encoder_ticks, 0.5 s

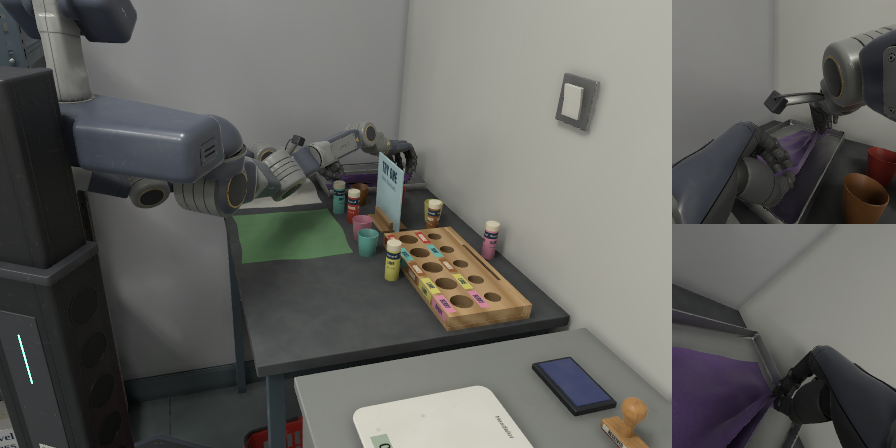R joints 6 76 43 23 -60 -34 5, 802 -450 901, 26 -36 -90, 87 -32 37, 1, tips 13 40 125, 21 52 126, 4 59 124, -13 49 122, -28 51 109. L joints -28 68 -32 28 30 -20 43, 682 -287 912, 19 -72 -66, -92 10 -37, 0, tips 16 -41 122, 21 -56 125, 4 -54 124, -12 -51 122, -28 -52 109. Torso joints 483. Base. Camera -693 -636 1451, 87 22 -44, 26 -96 3
2120,2918,2539,2308,1371,1656,2106,1,13,40,125,21,52,126,4,59,124,-13,49,122,-28,51,109,1735,2817,1679,2369,2384,1825,2540,0,16,-41,122,21,-56,125,4,-54,124,-12,-51,122,-28,-52,109,483,0,0,2048

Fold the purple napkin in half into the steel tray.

2124,2917,2530,2300,1354,1636,2133,0,16,52,121,21,43,123,4,59,125,-13,49,122,-28,52,110,1739,2821,1667,2358,2495,1822,2443,0,16,-44,121,21,-51,123,4,-54,124,-12,-52,122,-28,-53,109,483,0,0,2048
